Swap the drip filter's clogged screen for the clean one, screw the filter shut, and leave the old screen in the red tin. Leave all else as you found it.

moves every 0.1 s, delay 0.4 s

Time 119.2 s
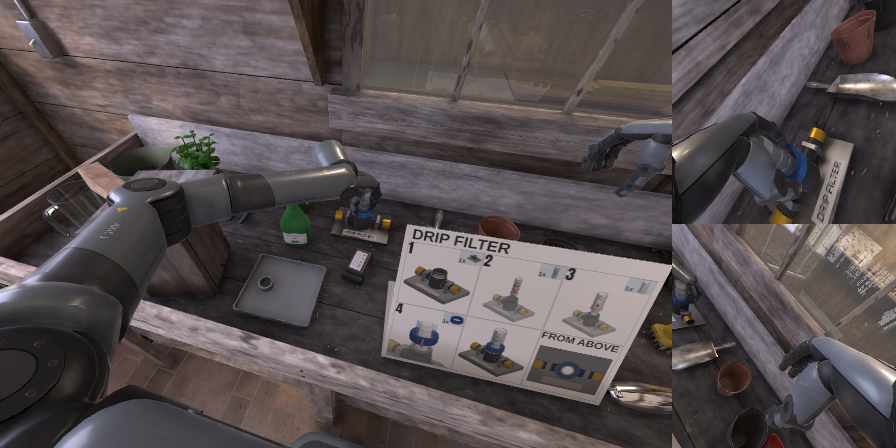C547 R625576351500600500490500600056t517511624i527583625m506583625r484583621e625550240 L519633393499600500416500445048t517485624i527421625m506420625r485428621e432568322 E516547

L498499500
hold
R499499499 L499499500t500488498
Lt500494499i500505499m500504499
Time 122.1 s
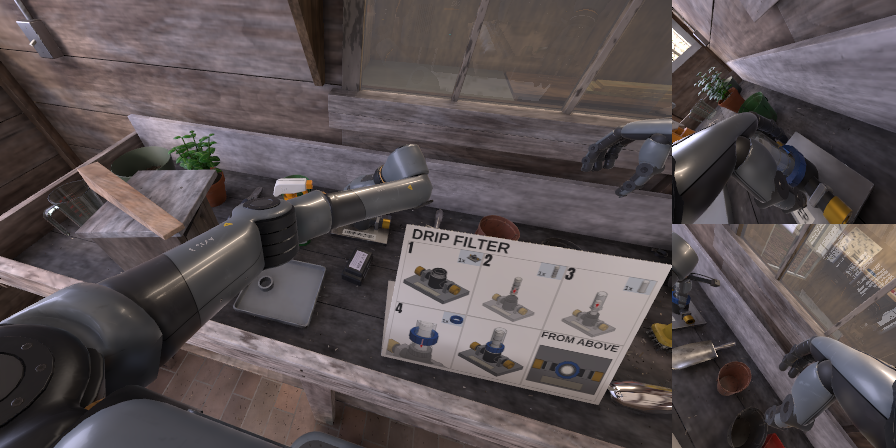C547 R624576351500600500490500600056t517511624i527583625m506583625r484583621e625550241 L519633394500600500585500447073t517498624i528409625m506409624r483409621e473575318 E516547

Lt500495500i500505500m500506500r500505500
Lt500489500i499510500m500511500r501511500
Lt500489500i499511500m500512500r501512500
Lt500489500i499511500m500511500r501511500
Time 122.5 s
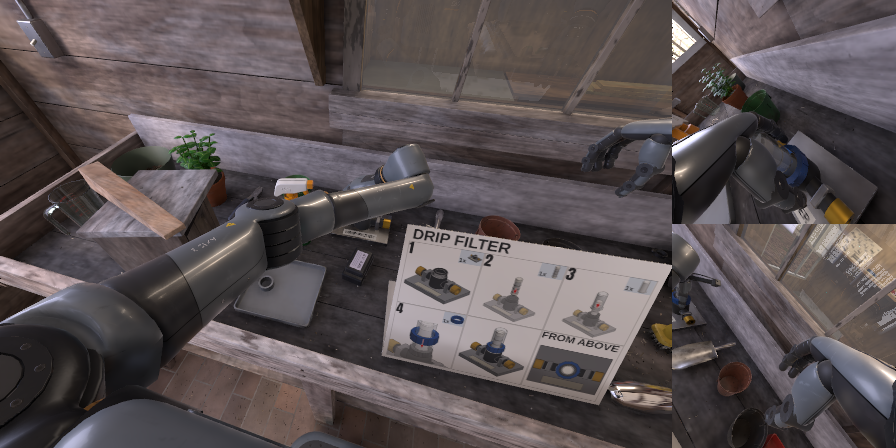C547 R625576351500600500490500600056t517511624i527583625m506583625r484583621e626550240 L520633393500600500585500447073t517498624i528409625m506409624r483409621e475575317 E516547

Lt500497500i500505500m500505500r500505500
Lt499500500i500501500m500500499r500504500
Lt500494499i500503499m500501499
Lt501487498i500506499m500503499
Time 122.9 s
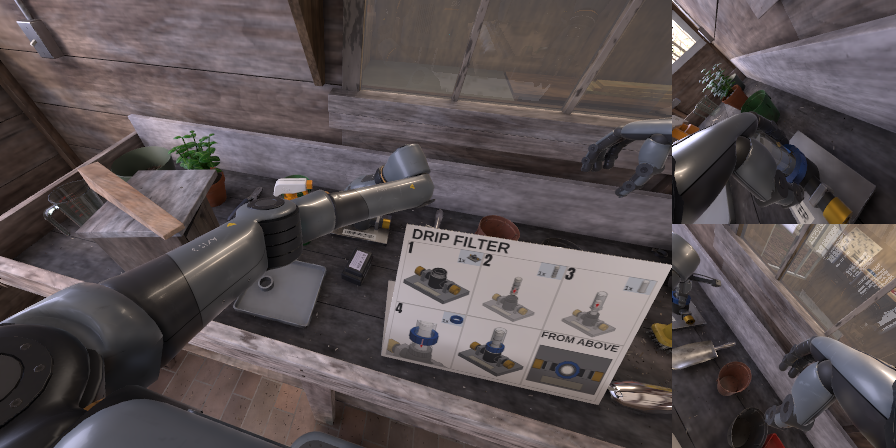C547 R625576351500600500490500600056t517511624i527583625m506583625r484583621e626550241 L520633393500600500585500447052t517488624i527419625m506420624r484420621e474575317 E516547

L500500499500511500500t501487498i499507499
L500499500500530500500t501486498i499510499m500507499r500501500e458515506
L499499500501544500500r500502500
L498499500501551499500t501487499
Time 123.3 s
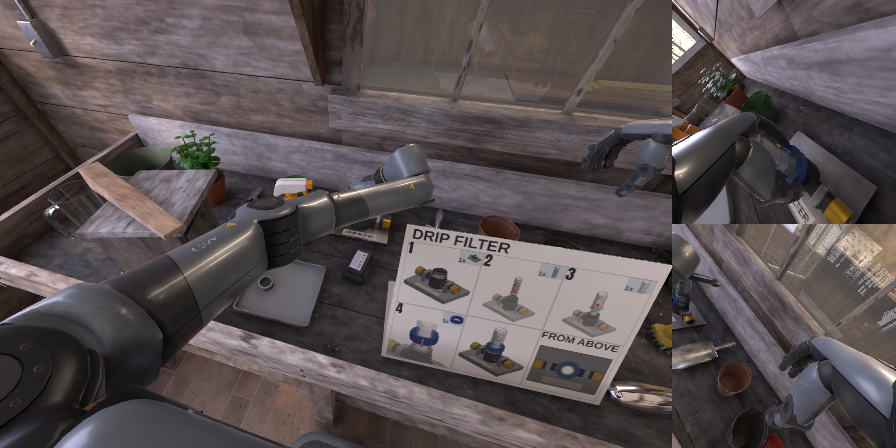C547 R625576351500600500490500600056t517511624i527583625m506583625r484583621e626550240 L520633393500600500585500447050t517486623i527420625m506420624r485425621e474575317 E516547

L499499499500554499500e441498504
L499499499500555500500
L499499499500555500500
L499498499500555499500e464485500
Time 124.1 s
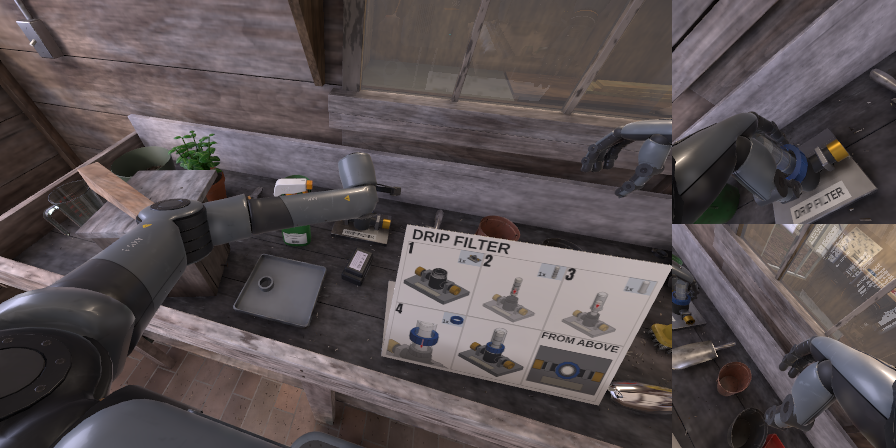C547 R625576351500600500490500600056t517511624i527583625m506583625r484583621e626550240 L519634393499600500461499408048t517485624i527420625m506421624r485427621e434576320 E516547

L499499501500537500500
L499499502500537500500
L499499501499529499500
L499499500499515499500
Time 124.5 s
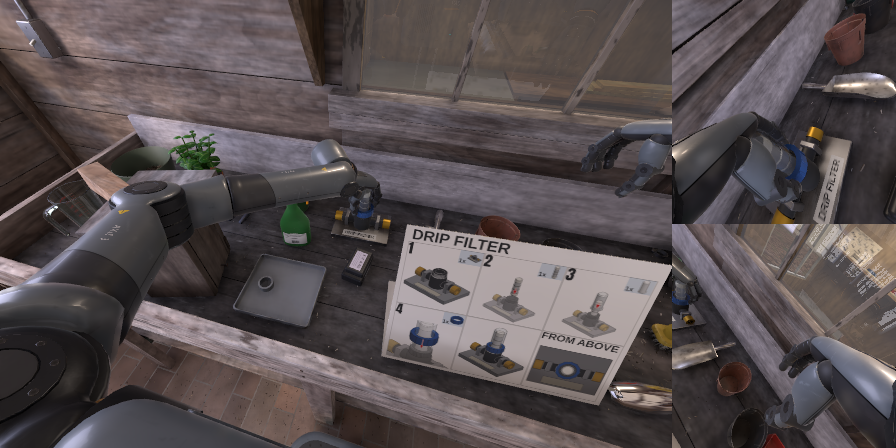C547 R625576351500600500490500600056t517511624i527583625m506583625r484583621e626550240 L519634393499600500413500450048t517485624i527420625m506420624r485427621e433570322 E516547

hold
hold
hold
hold
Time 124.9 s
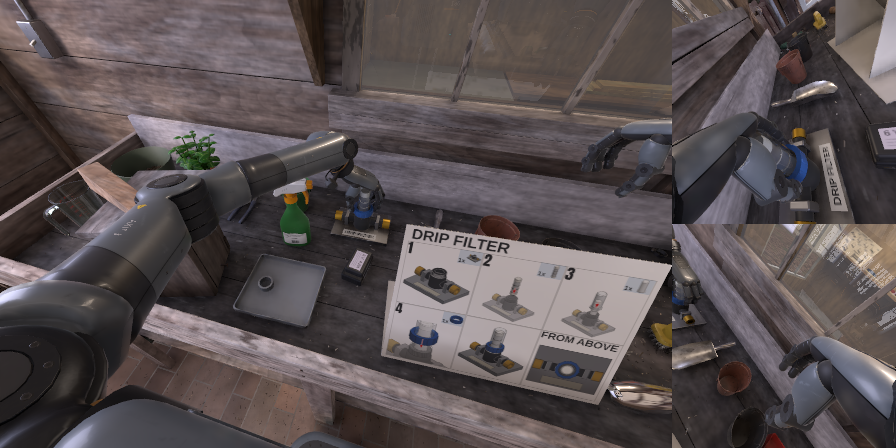C547 R625576351500600500490500600056t517511624i527583625m506583625r484583621e625550240 L519634393500600500401500489048t517485624i527420625m506421624r485427621e441570324 E516547

Lt501493500i500505500m500503500
Lt500499500i500500501m500500501
L499499500500499500500t500501500i500499500m500499500r500499500
Lt500502500i500499500m500499500r500498500
L500500500500498500500t500502500i500498499m500498499r500497500
L500500500500494500500t500503500i500498500m500498500r500496500
L499500500500481500500t500509500i501492500m500492500r499487500
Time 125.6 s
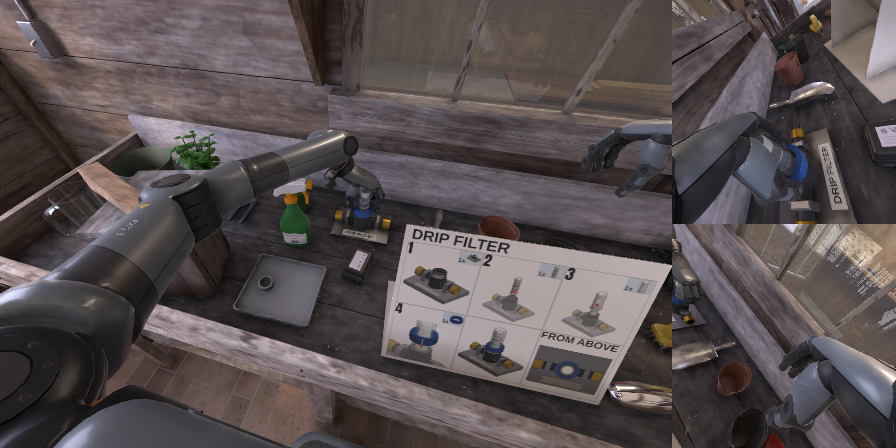C547 R625576351500600500490500600056t517511624i527583625m506583625r484583621e626550240 L519634393500600500401500488051t517486624i527419625m506419625r485427621e442570324 E516547

L499500499500469500500t500510500i501492500m500491500r499485500
L500500497500463500500e477510492
L502499497500461499500
L502499498500460499500
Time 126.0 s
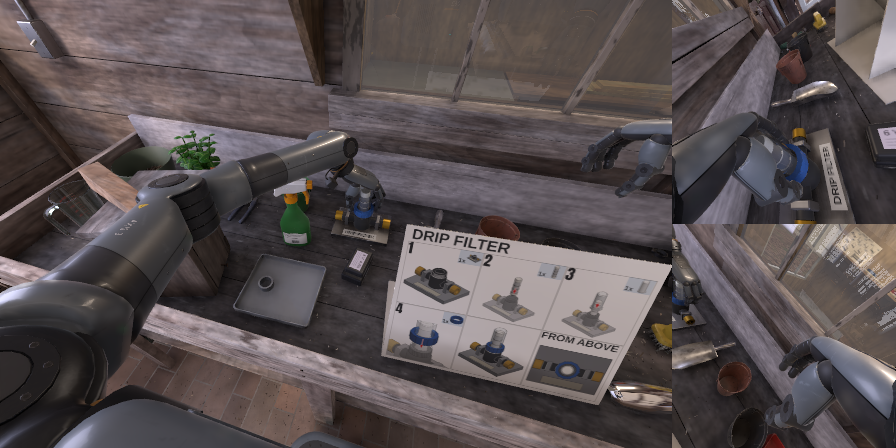C547 R625576351500600500490500600056t517511624i527583625m506583625r484583621e625550240 L519634394500600500402500480056t517489624i527416625m506417625r485423621e438569323 E516547

L502500499500456500500
L502501500500450500500
L502500500500446500500
L501501500500446501500
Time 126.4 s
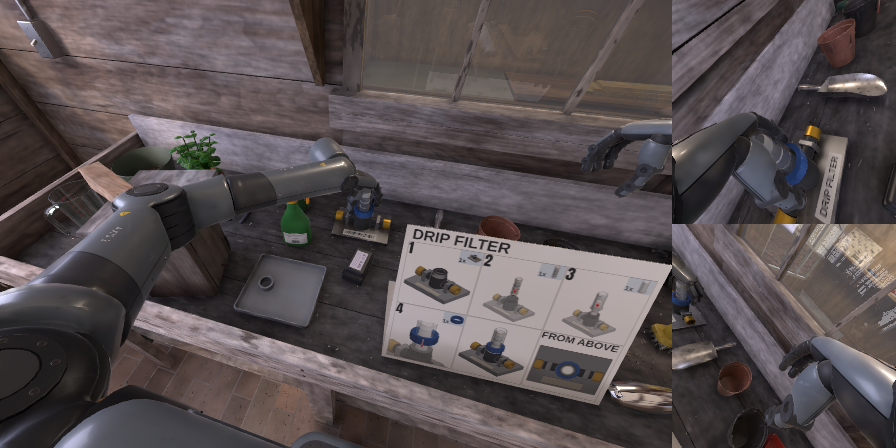C547 R625576351500600500490500600056t517511624i527583625m506583625r484583621e626550241 L519633393500600499427499431072t517498624i528409625m506409625r484410621e431574321 E516547

L501501501500446501500
L501500501500446501500
L501501500500448501500e560495497
L501501499499450501500
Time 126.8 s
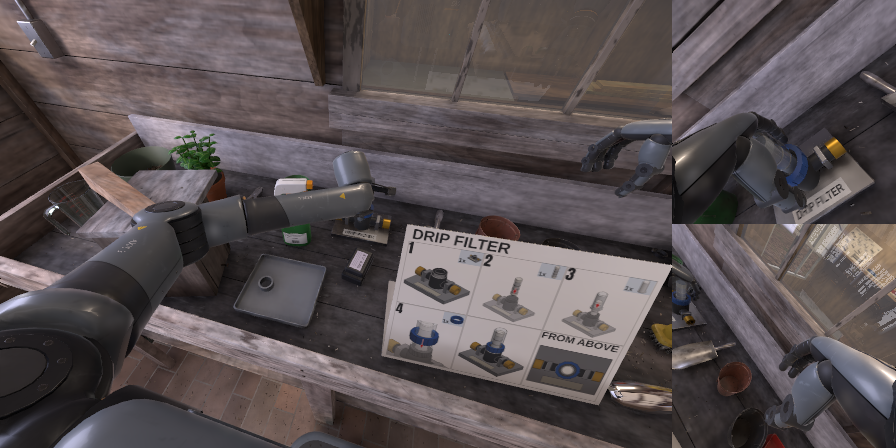C547 R625576351500600500490500600056t517511624i527583625m506583625r484583621e626550241 L519633393501600499494499400073t517498624i528409625m506409625r483409621e442581319 E516547

L500501499499459501500e557480494
L500500498499479502500
L500499499500494501500
hold
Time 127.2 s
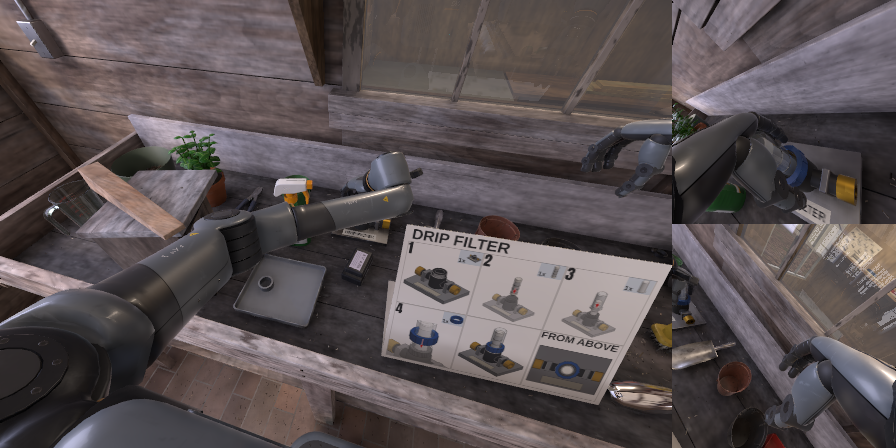C547 R625576351500600500490500600056t517511624i527583625m506583625r484583621e626550240 L519634394501600500573499432073t517498624i528409625m506409625r483409621e467581318 E516547

hold
hold
Li500501500m500502500r500501500
Lt500494500i499507500m500507500r501507500
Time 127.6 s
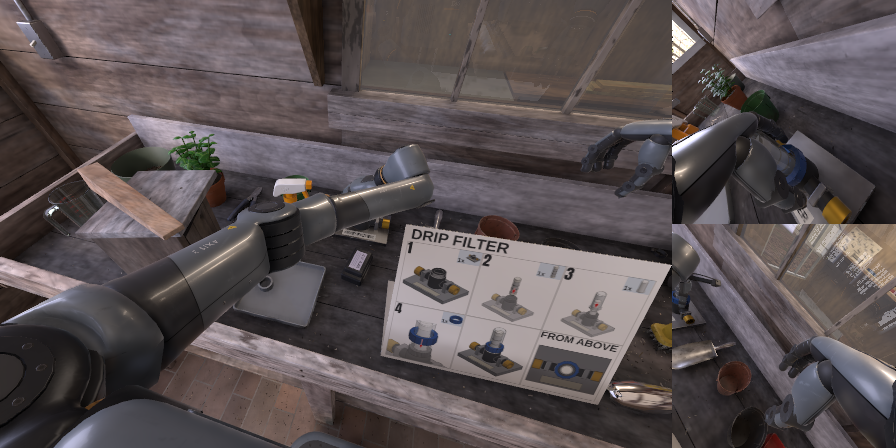C547 R625576351500600500490500600056t517511624i527583625m506583625r484583621e625550241 L520634393500600500585500447073t517498624i528409625m506409625r483409621e475577317 E516547

Lt500489500i499511500m500512500r501512500
Li499511500m500512500r501512500
Lt500490500i499510500m500505500r500505500
Lt500502500i500501500m500500499r500504500
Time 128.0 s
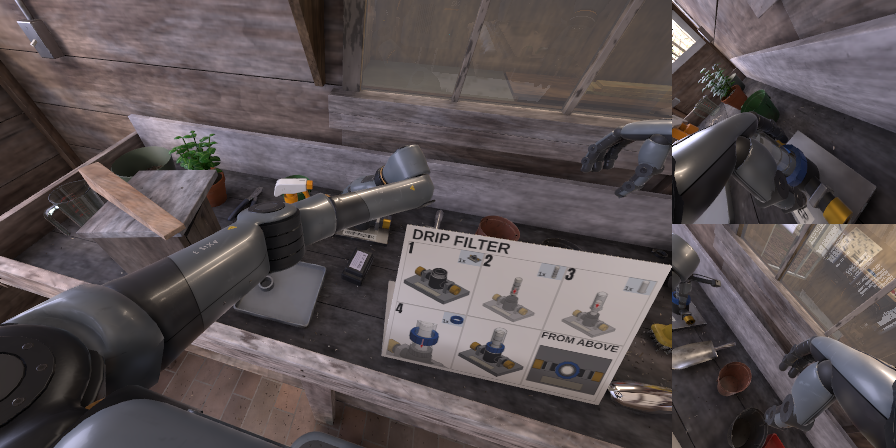C547 R625576351500600500490500600056t517511624i527583625m506583625r484583621e626550240 L520634393500600500585500447072t517498624i528410625m506410625r484410621e475577317 E516547

Lt500499500i500501500m500501500
Lt500493499i500504499m500503499
L500500499500501500500t501488498i499507499m500504499
L500500499500516500500e477512503
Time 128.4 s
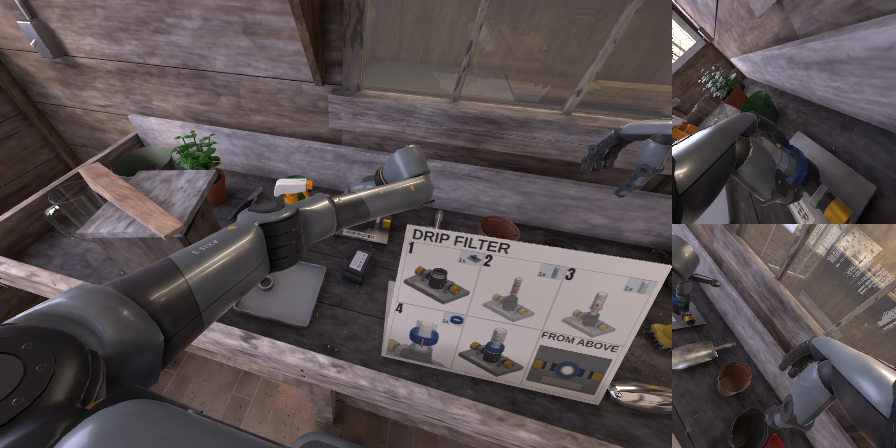C547 R625576351500600500490500600056t517511624i527583625m506583625r484583621e626550240 L520634393500600500585500447051t517488624i527420625m506420625r485422621e475577317 E516547

L499499500500535500500t501487498i499511499m500508499r500504500
L499499499500547499500
L499499499501552499500
L500499499500555500500t500487499m500506499e442499502
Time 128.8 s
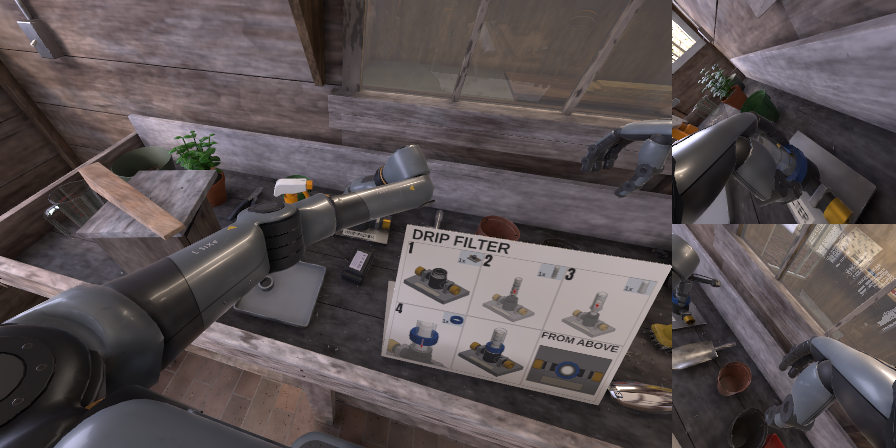C547 R625576351500600500490500600056t517511624i527583625m506583625r484583621e626550240 L520634393500600500583500444049t517485623i527420625m506420624r485424621e471579317 E516547

L500499498500555500500
L499499498500555499500
L499499498500554499500e466483501
L499499499500551499500
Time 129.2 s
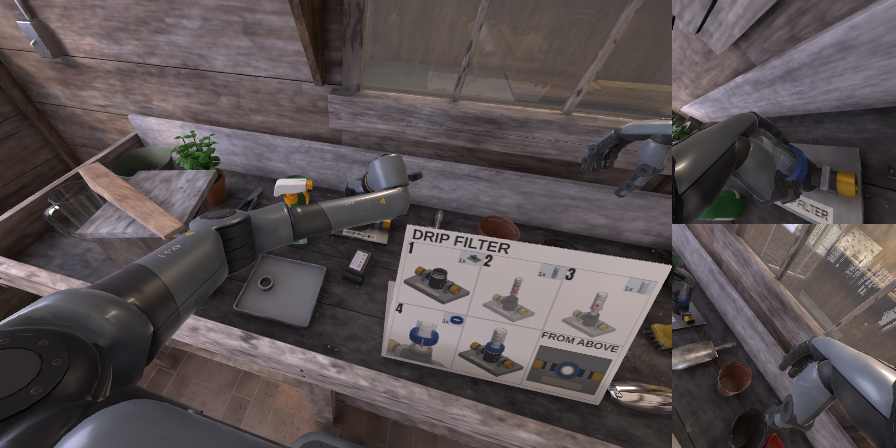C547 R625576351500600500490500600056t517511624i527583625m506583625r484583621e626550240 L520634393500600500527500404048t518486623i527420625m506421625r485428621e446582319 E516547

L499499499500546500500
L498499500500541500500
L498499501500539500500
L498499501500539500500
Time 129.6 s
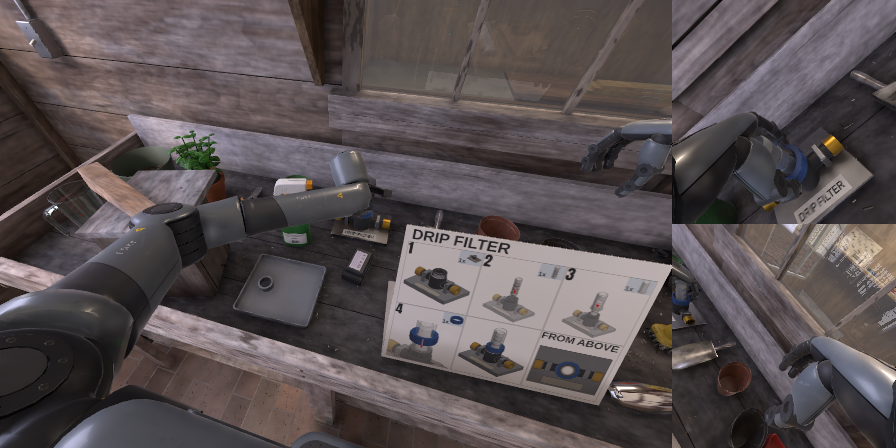C547 R625576351500600500490500600056t517511624i527583625m506583625r484583621e626550240 L519634393499600500448500415048t517485624i527420625m506420625r485428621e432576320 E516547

L498499501500537499500
L498499501500523499500
R499499501
R498499500 L498499500499501500500
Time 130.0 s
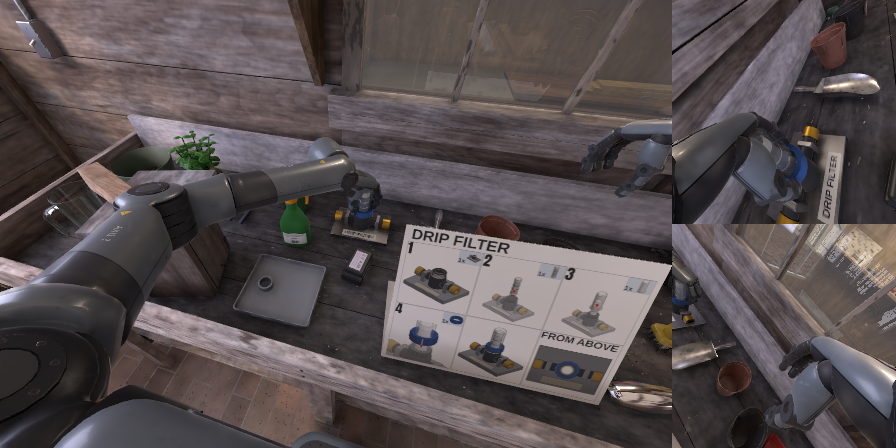C547 R625576351500600500490500600056t517511624i527583625m506583625r484583621e625550240 L519634393499600500405499468048t517485624i527420625m506420625r485428621e436571323 E516547

hold
R500499499 L499499500500500500500
hold
hold
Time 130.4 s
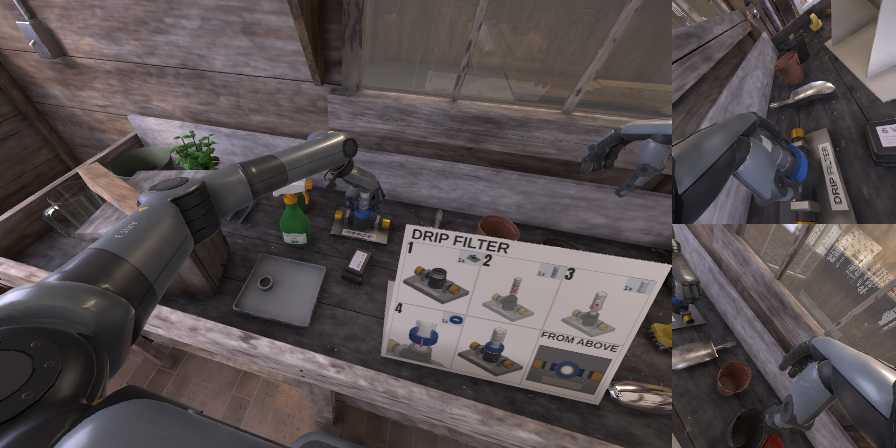C547 R624576351500600500490500600056t517511624i527583625m506583625r484583621e625550241 L519634393500600500401500489048t517485624i527420625m506420625r485428621e441571323 E516547

Lt501491499i499508499m500506499
Lt500497500i500503500m500502500
L498499500500499500500t500501500i500499500m500499500r500499500
Lt500501500i500499500m500499500r500498500
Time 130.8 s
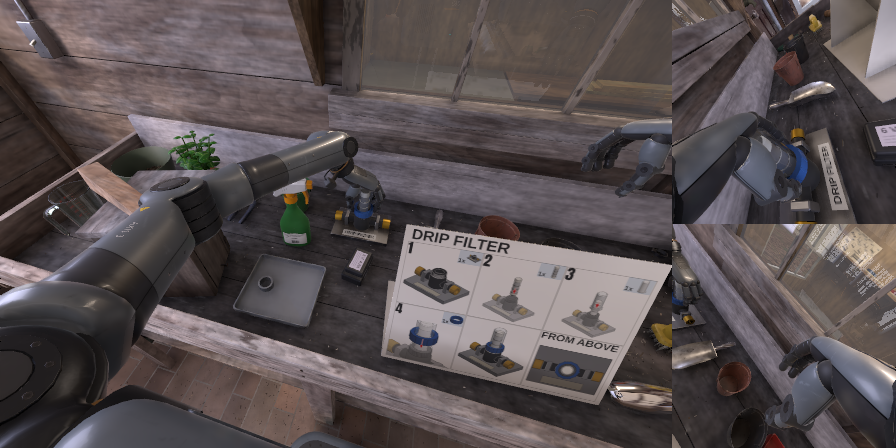C547 R625576351500600500490500600056t517511624i527583625m506583625r484583621e625550240 L519634393500600500401500489049t517485624i527420625m506420625r485428621e441571323 E516547

L499500500499497500500t500502500i500498500m500498500r500497500
L499500500499494500500t500503500i500498500m500498500r500497500
L499500500500481500500t500507500i500495500m500495500r499493500
L500500500500468500500t500511500i501490500m500491500r499485500
L500500498500461500500t500509500i501492500r499486500e478513491
L501499497500459499500t500505500i500497500
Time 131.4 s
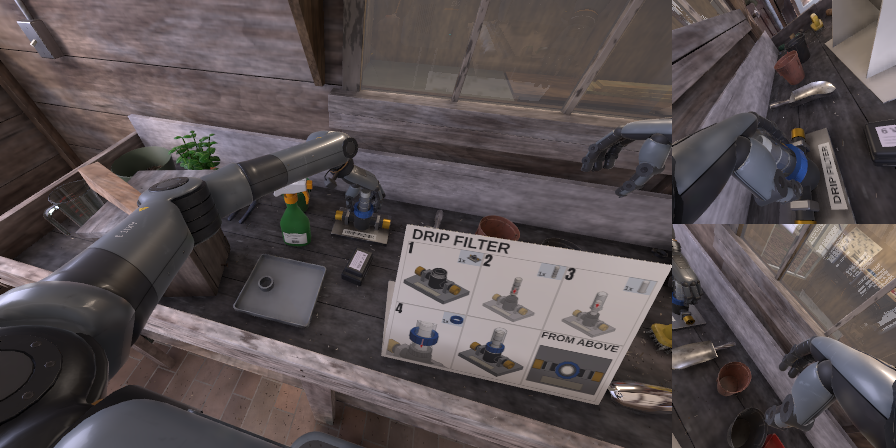C547 R625576351500600500490500600056t517511624i527583625m506583625r484583621e626550241 L519634393500600500401500486053t517487624i527417625m506418625r485425621e440571323 E516547

L502499498500457499500
L502500500500454500500
L502501500500449500500
L502501500500446500500
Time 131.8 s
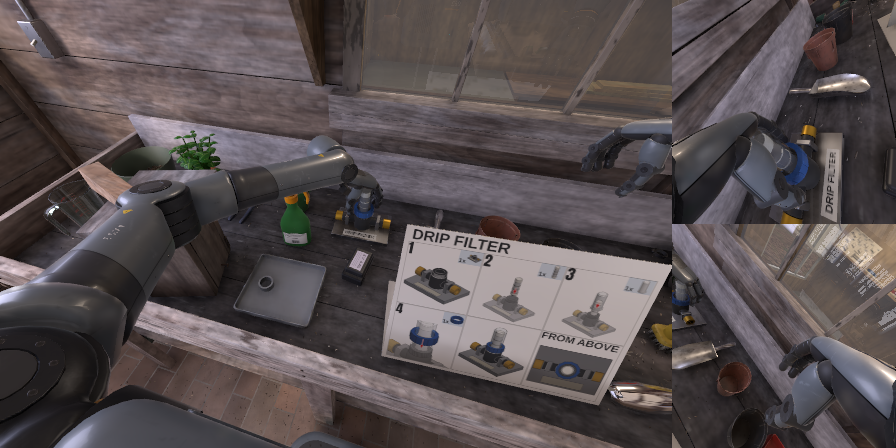C547 R625576351500600500490500600056t517511624i527583625m506583625r484583621e626550241 L519634393499600499419499441072t517497624i528408625m506409625r484411621e432575320 E516547

L502501500500446500500
L501500500500446501500
L501501501500446501500
L501501500499448501500e563492497
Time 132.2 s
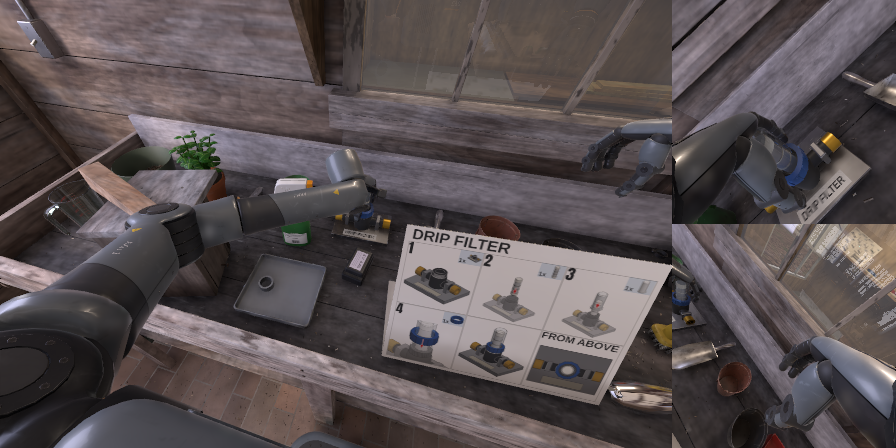C547 R625576351500600500490500600056t517511624i527583625m506583625r484583621e626550241 L519634393500600499478499403073t517498624i528409625m506408625r484410621e439582318 E516547

L501502499498450501500e564478497
L500501499499462501500e551475497
L500500499500482501500
hold
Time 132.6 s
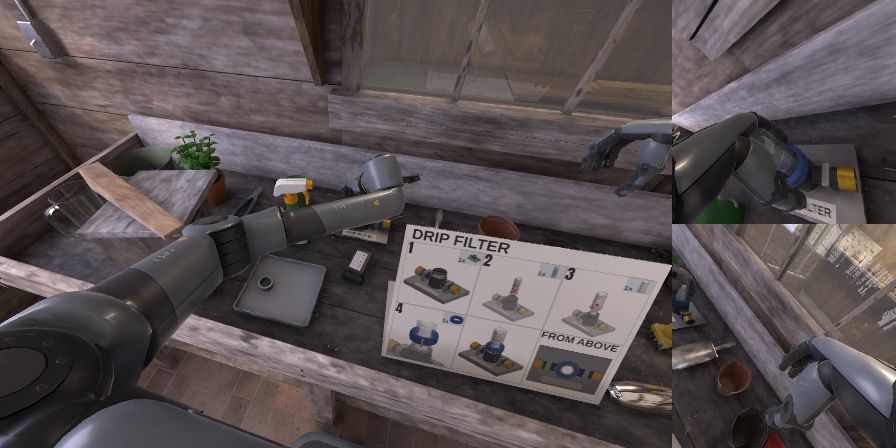C547 R625576351500600500490500600056t517511624i527583625m506583625r484583621e626550241 L519634394501600500554500416073t517498624i528409625m506408625r484409621e462583317 E516547

hold
L499500499
hold
hold
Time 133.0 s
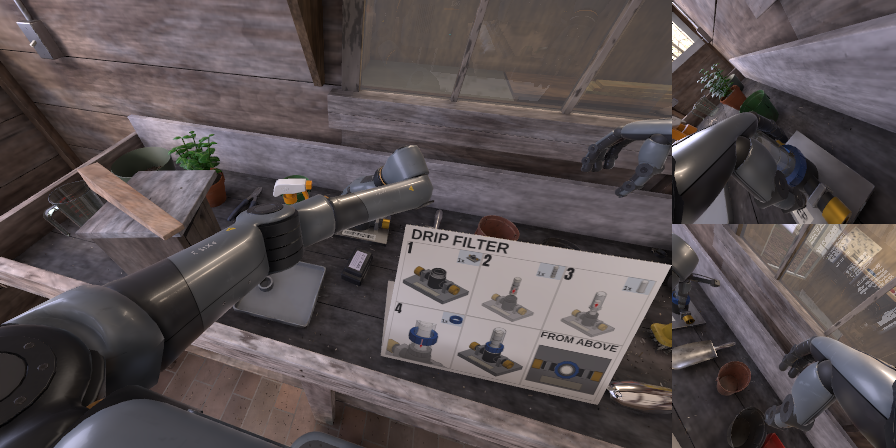C547 R625576351500600500490500600056t517511624i527583625m506583625r484583621e625550241 L519634393500600500585500447073t517498624i528409625m506408625r484409621e475577316 E516547

Lt500496500i500504500m500505500r500505500
Lt500490500i499509500m500511500r501511500
Lt500489500i499510500m500512500r501511500
Lt500490500i499510500m500511500r501510500
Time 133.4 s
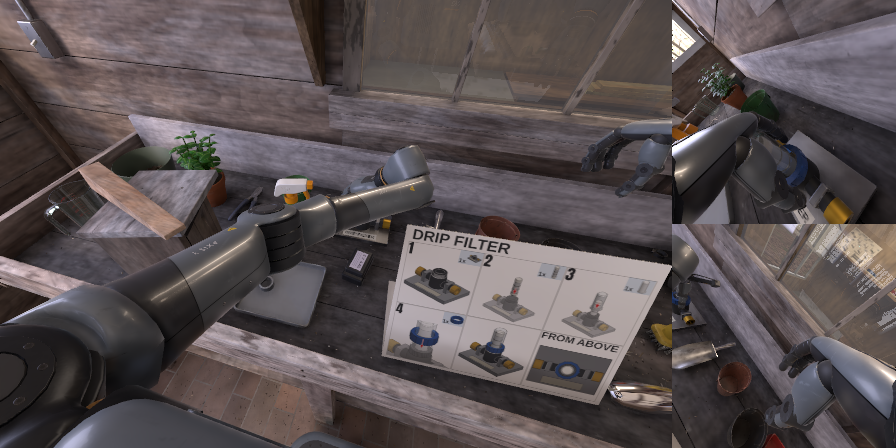C547 R625576351500600500490500600056t517511624i527583625m506583625r484583621e625550241 L519634393500600500585500447073t517498624i528409625m506408625r484409621e475577316 E516547

Lt500492500i500505500
Lt500502499i500500499m500502499r500504500
Lt500497499i500502499m500503498
Lt501491499i500505499m500504498r500502500
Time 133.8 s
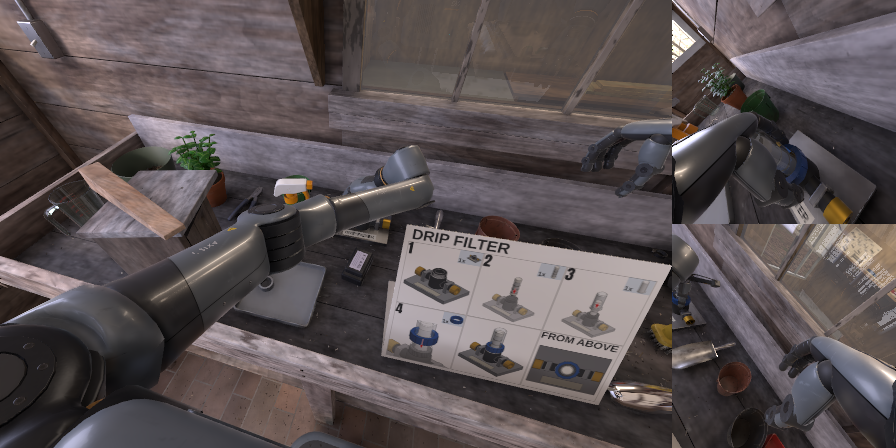C547 R625576351500600500490500600056t517511624i527583625m506583625r484583621e626550241 L520634393500600500585500447053t517488624i527418625m506419625r484420621e475577316 E516547

Lt501486499i499508500m500506499
hold
L500501500500510500500t501486498i499509499m500508499r500502500
L500500500500529500500e460518505
R499500500 L499500499500544500500
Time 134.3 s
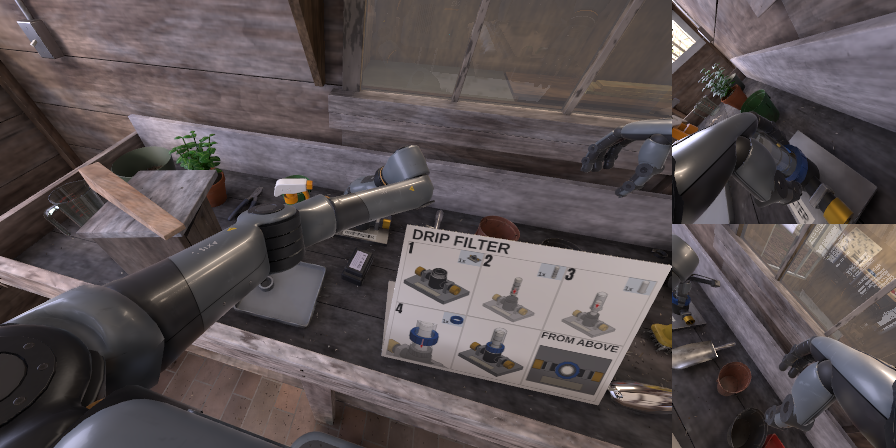C547 R625576351500600500490500600056t517511624i527583625m506583625r484583621e626550241 L519634393500600500585500447049t517486623i527420625m506420625r485426621e475577316 E516547

L499499499500552500500m500509498
L499499499500554500500
L500499499500555500500e446494501
L500499498500556499500
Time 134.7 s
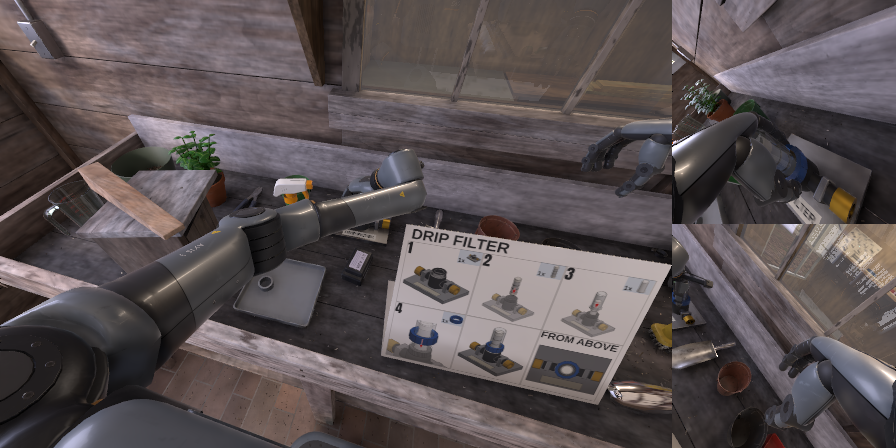C547 R625576351500600500490500600056t517511624i527583625m506583625r484583621e626550241 L519634393500600500551500414048t517486623i526421625m506421625r485428621e460582318 E516547

L499499498500555499500
L499499498501553499500
L499499499501548499500
L499499499500543500500t499487498
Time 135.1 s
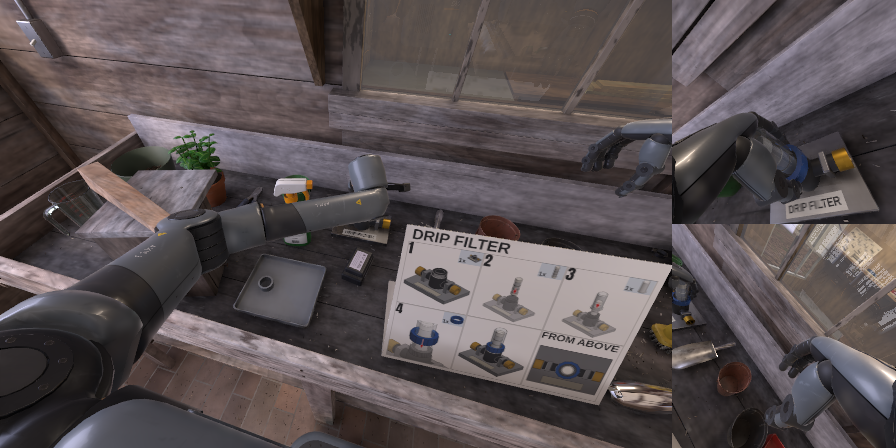C547 R625576351500600500490500600056t517511624i527583625m506583625r484583621e626550240 L519634393499600500482499402048t518485623i526421625m506421625r485428621e438581319 E516547

L499499500500541500500
L498500500500540500500
L498500501500539500500
L499500500500528500500
